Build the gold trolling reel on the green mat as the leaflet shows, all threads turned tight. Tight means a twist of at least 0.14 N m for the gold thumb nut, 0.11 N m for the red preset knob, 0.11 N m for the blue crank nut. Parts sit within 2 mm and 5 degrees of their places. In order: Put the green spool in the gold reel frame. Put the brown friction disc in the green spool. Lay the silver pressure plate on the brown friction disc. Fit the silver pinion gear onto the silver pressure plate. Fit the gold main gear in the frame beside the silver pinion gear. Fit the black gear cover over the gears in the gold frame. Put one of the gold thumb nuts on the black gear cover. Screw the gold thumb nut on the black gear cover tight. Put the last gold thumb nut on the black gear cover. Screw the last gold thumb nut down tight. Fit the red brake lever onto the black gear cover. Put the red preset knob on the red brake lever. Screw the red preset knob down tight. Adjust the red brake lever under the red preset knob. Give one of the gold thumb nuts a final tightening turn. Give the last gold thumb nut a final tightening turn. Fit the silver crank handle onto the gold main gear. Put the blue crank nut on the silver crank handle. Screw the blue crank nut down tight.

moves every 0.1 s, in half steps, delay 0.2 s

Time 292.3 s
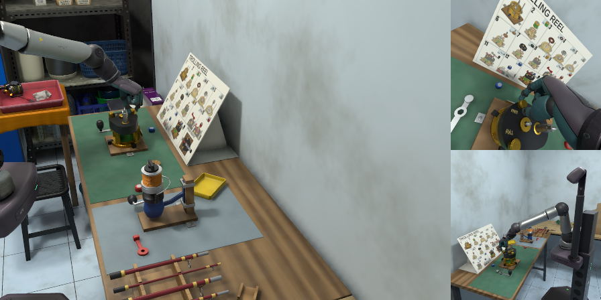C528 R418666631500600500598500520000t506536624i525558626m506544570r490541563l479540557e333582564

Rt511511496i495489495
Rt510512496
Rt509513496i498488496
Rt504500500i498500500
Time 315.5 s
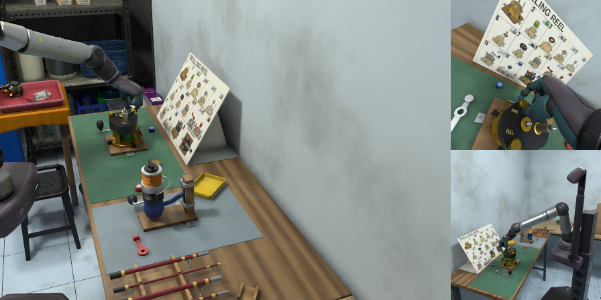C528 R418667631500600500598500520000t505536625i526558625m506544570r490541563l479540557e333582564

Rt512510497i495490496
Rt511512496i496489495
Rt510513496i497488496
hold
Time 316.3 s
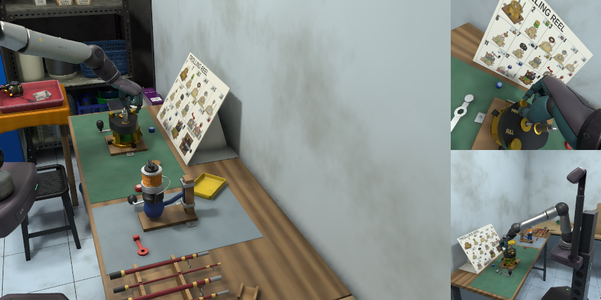C528 R418667631500600500598500520007t516531625i515563626m506544570r490541563l479540557e333582564

Rt490500500i509500500
Rt486505500i513496500
Rt487507500i511493500
Rt495508500i505492500
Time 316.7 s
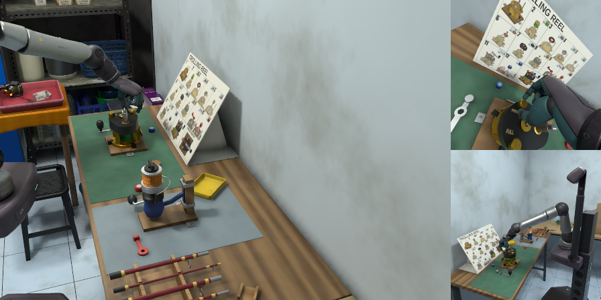C528 R418667631500600500598500520012t510528624i521566625m506544570r490541563l479540557e333582564

Rt504510499i498490498
Rt510512498i494488496
Rt511508499i494490497
hold
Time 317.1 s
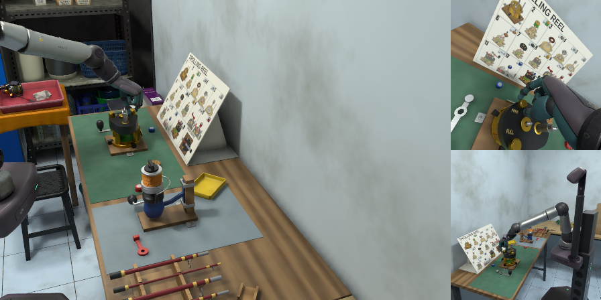C528 R418667631500600500598500520000t503537624i528557625m506544570r490541563l479540557e333582564

Rt510507499i495491497
Rt511508498i495491496
Rt511509497i494491496
R499500497t511510496i494490495
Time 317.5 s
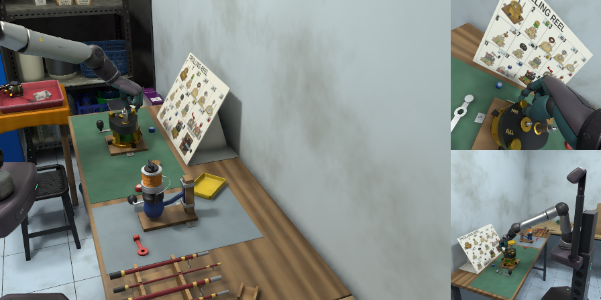C528 R418667631500600500598500520000t506536625i525558626m506544570r490541563l479540557e333582564

Rt511511496
Rt511512496i496488496
hold
Rt505500500i498500500
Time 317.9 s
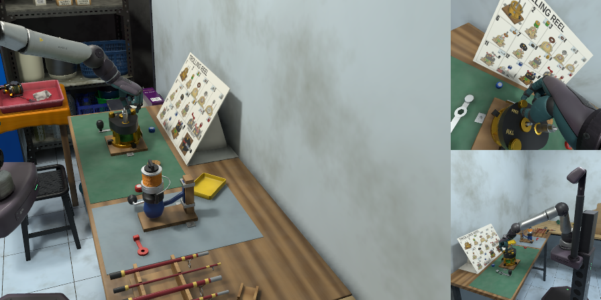C528 R418667631500600500598500520005t511533624i519562625m506544570r490541563l479540557e333582564

Rt503497500i499502500
Rt502495500i500504500
Rt499497499i501503499
Rt493499499i507501499
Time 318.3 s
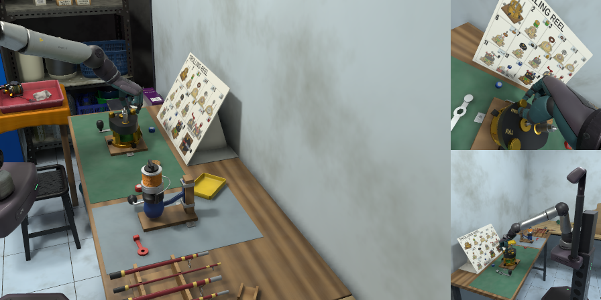C528 R418667631500600500598500520009t516530625i515564626m506544570r490541563l479540557e333582564

Rt487503500i511497500
Rt486506500i512494500
Rt492508500i508493500
Rt500509500i501491499
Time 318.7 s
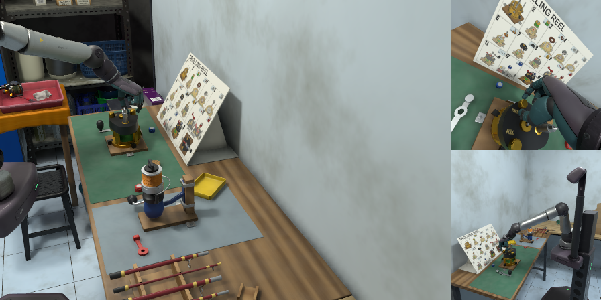C528 R418667631500600500598500520010t507529624i524564625m506544570r490541563l479540557e333582564

Rt507512499i495489497
Rt510512498i493488496
Rt511507499i495491497
Ri496491497
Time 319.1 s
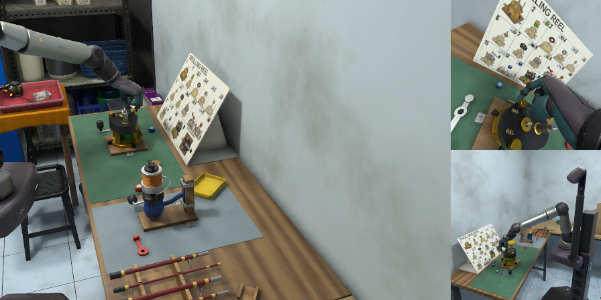C528 R418667631500600500598500520000t503537624i527557625m506544570r490541563l479540557e333582564

Rt511507498i496491496
Rt510509497i494490496
Rt510510496
Rt510511496i494489496
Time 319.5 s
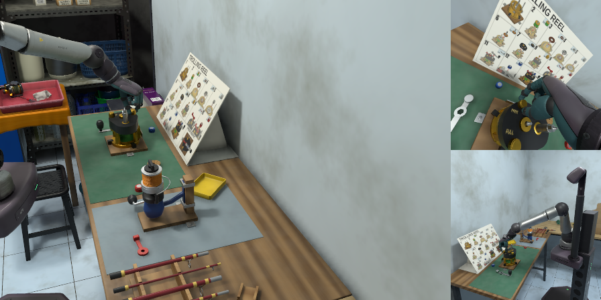C528 R418667631500600500598500520001t507535625i525559625m506544570r490541563l479540557e333582564

Rt510512496
Ri497488496
Rt507513496
Rt502499499i498502499
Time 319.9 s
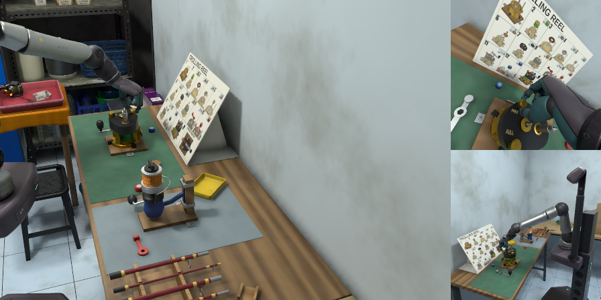C528 R418667631500600500598500520005t514532625i517561626m506544570r490541563l479540557e333582564

Rt502495499i499505499
Rt500495499
Rt495497500i504503500
Rt489501500i510499500
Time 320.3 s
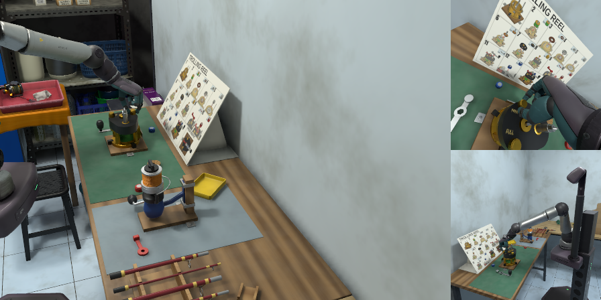C528 R418667631500600500598500520009t517530624i515564625m506544570r490541563l479540557e333582564

Rt486506500i513495500
Rt489508500i510493500
Rt496509500i503492500
Rt505511499i497489498
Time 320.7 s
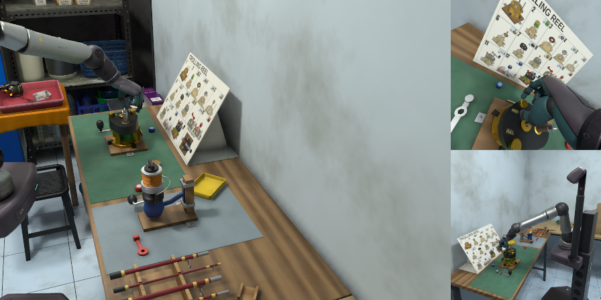C528 R418667631500600500598500520008t504531624i527563625m506544570r490541563l479540557e333582564

Rt510512498i494487496
Rt511507499i495491497
hold
Rt510507499i495492497
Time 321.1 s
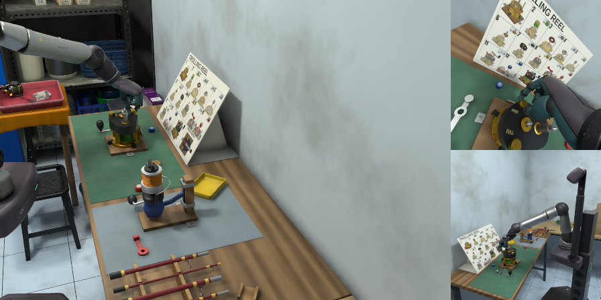C528 R418667631500600500598500520000t504538624i527557625m506544570r490541563l479540557e333582564

Rt511507498i495491496
Rt511508497i494491496
Rt512509497i495490496
Rt512510496i495489495
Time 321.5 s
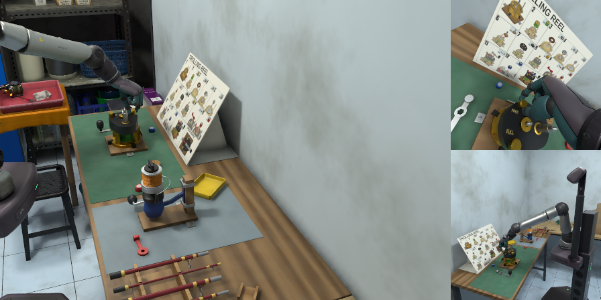C528 R418667631500600500598500520001t506536624i524559625m506544570r490541563l479540557e333582564

Rt511512496i496489496
hold
Rt505512496
Rt504505498i500495498
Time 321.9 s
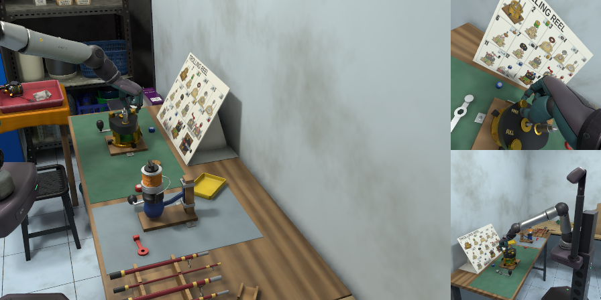C528 R418667631500600500598500520005t512533624i517561625m506544570r490541563l479540557e333582564

Rt504497500i499503500
Rt504495500i499505500
hold
Rt500497500
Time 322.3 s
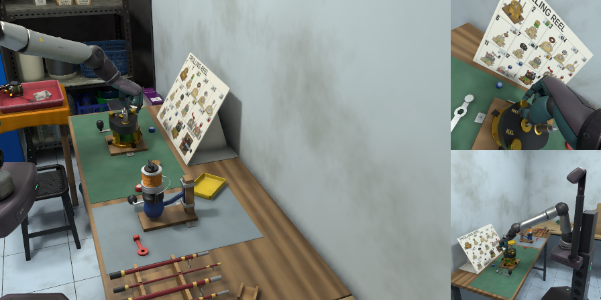C528 R418667631500600500598500520008t515531624i516563625m506544570r490541563l479540557e333582564

Rt499499500i500501500
hold
Rm500500501
Rt499500500m500500502r500500502l500500502
Rm500500502l500499502
Rt499504500i500495500m500500503r500500503l500499503
hold
Rt500504500i500495500l500500501
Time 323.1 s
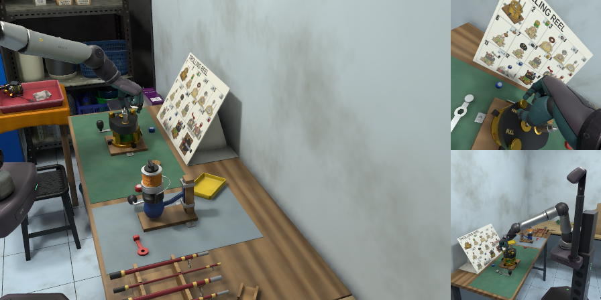C528 R418667631500600500598500520013t515527624i515567625m506543572r490540565l479539558e333582564

Rt500504500i500499500
Rt500504500
Rt500506499i501491498r500500499l500500499
R500500500500502500500t502513496i503483495m500500497r500500497l501500498
R500500500500514500500t502519492i504477491l501500497
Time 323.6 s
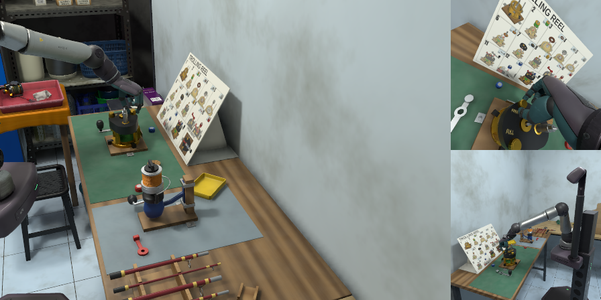C528 R418667631500600500598500520006t515532625i515563626m506543574r490540566l479539560e333582564

R498498499500530500500t502520492m500500497r500500497
R498498499500540500500t502522492i503478491m500500497r500500497l501500497
R498498499500542500500t503522493m500500497
R497498497500530500500t505521493m500500497r500500497l500500498
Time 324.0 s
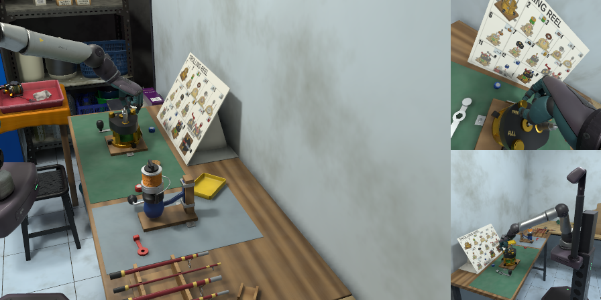C528 R418667631500600500600500506005t513532624i515561625m507544571r490540562l479539556e331585568

R497498497500516500500t507522493i504479492m500500497r500500497l500500498
hold
Rm500500497r500501497l500501498
hold
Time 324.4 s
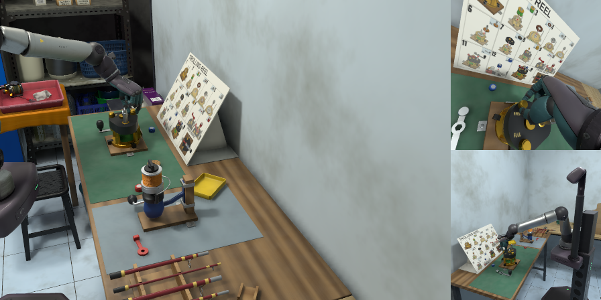C528 R418667631500600500600500492005t513533624i516561626m507544567r491540559l479539554e330588571

Ri502478491m500500497r499501498
Rm500501498r499501499l500501499
hold
hold
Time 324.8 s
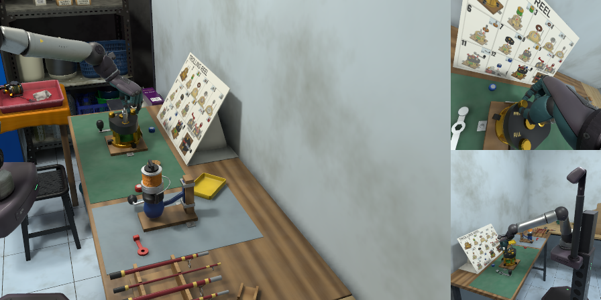C528 R418667631500600500600500492005t513533624i515561625m507544564r490541557l479540552e330588571

R499498497500508500500t507521492i504478492m500501499r500501499l500501499
R499498496500514500500
R499498496500520500500
R499498497500520500500
R499498497500520500500
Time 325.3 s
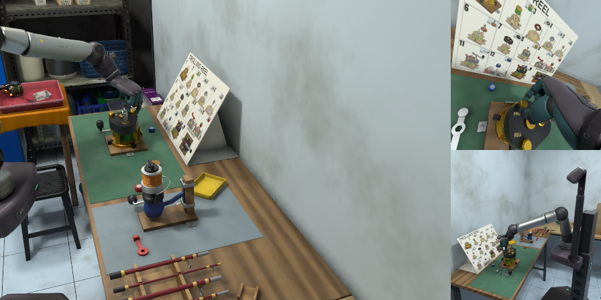C528 R418667631500600500599500488006t514533624i516561626m507545563r490542556l478541551e330590572

R499498497500518500500
R499498497500514500500
Re496512511
hold
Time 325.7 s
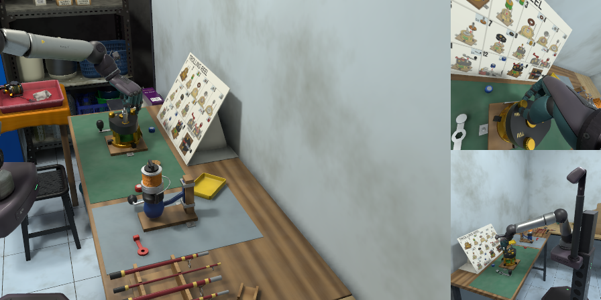C528 R418667631500600500597500476006t514533624i516561626m507546562r490542556l478542551e330592574

Rt508522492r500501500
hold
hold
R501498498502506501500
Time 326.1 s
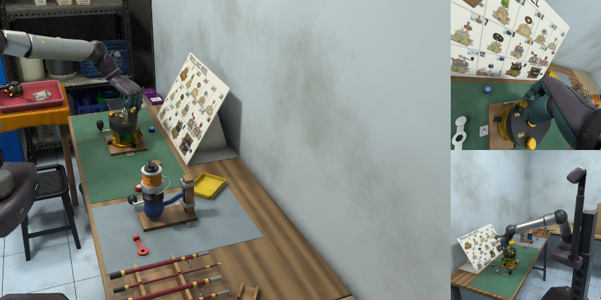C528 R418667631500600500597500474006t514532624i516561626m507546562r490543556l478542551e329593575

R501500498502514501500
R501500498500520500500
R499498497500520500500
R501498498500514500500
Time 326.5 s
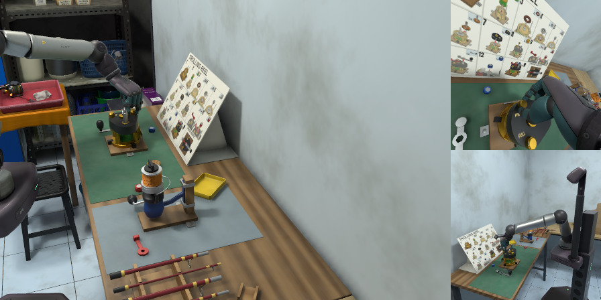C528 R418667631500600500595500470006t514532624i516561626m507546562r490543556l478542551e329594576

hold
hold
hold
hold
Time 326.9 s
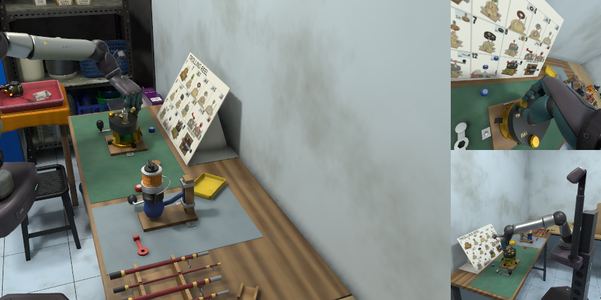C528 R418667631500600500593500463006t514532624i516560626m507546562r490543556l478542551e330595578

R499498497500508500500
R499498497500516500500t509522492i503480492
hold
R499500497500508500500
hold
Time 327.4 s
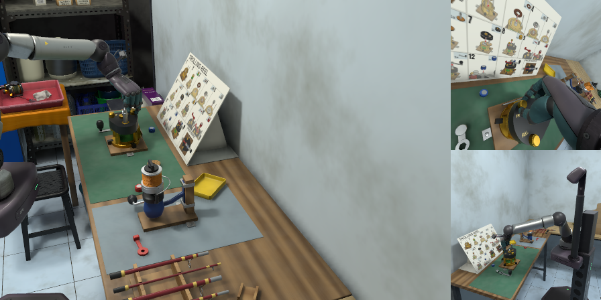C528 R418667631500600500590500457006t514532624i517560626m507546562r490543556l478542551e330597579

hold
hold
R499498497500508500500
R499498497500514500500
Rt510522492i502479492
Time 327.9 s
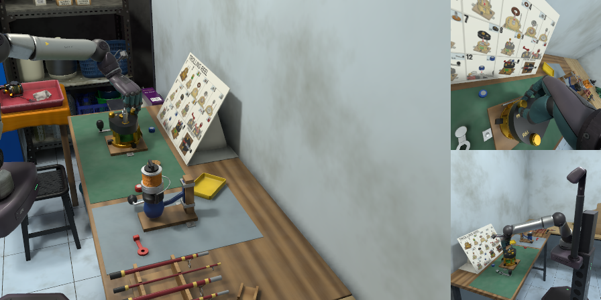C528 R418667631500600500590500455006t514532624i517561626m507546562r490543556l478542551e330597579

R499498497500508500500
hold
hold
hold
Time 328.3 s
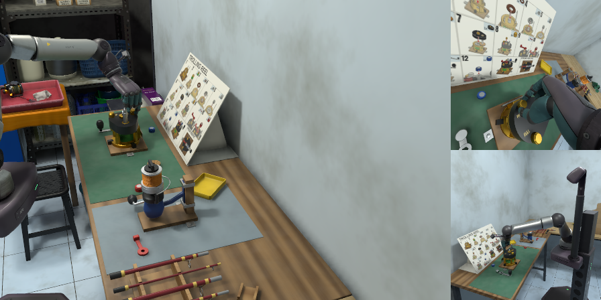C528 R418667631500600500587500451006t515532624i516561626m507546562r490543556l478542551e331598580

Rt505512497i501489497
Rt499500500i500499500
Rt500498500i500502500
R499500497t501496500i500504500
Rt501492499i499509499m500500502r500499502l500499501
Rt501493500m500498506r500500504l501497503
Rt500496500i499505499m500498507r500498506l501498505
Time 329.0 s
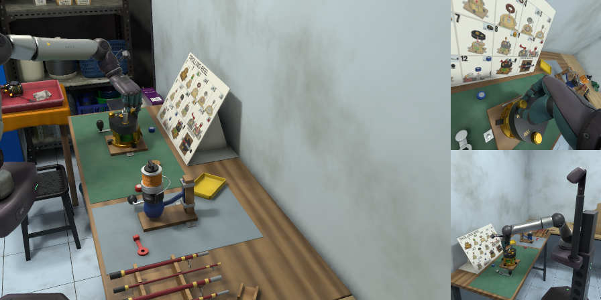C528 R418667631500600500587500450011t515529625i516564626m507546562r490543556l478542551e331598580

Rt500500501i499501500m500498508r500499503
Rt500501500i500499500m499500506r500497504l500500502
Rm500500502r500498503l500500502
Ri500499500m500500502r500499503
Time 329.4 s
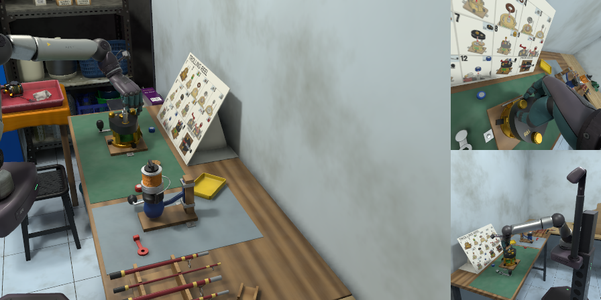C528 R418667631500600500587500450018t515523625i515570625m507543571r490541561l479539556e331598580

Rm500500502r500500502
Rl500500502
Rr500500502
R499486497
R501464498l501500501
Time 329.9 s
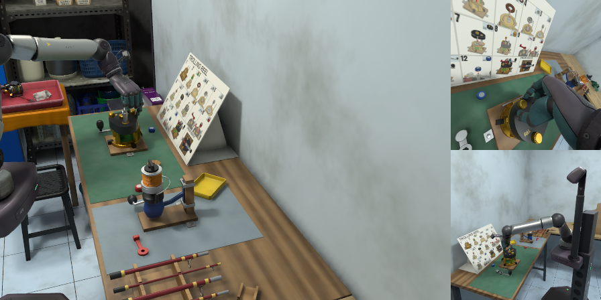C528 R418667631500600500587500450017t515524624i515570625m506543574r490540565l478539558e331598580

R501456498e511482487
R501468498e525474481
Re538468474
Re544466472
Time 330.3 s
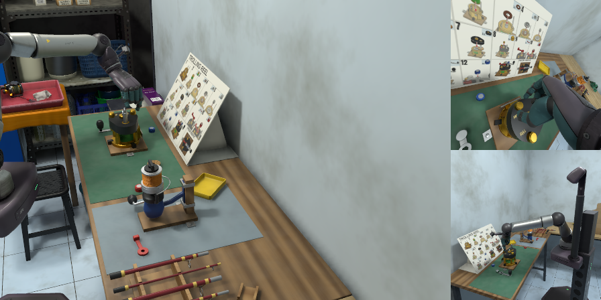C528 R418662631500600500587500450017t515524624i515570625m506543574r490540566l479539559e332595578

Re546468473
Re548472473
Re548476473
Re550478474
